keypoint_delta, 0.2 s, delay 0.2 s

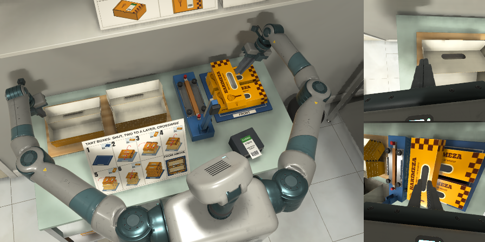R 319 1385 1026, -41 91 -12, 87 42 25, 14. L -586 1457 814, 4 97 23, 91 -13 40, 0. Base. Camera 1578, 3 88 48, 100 -3 0

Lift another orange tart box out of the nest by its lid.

R500500500 L505499501493501499493500499 B500500500
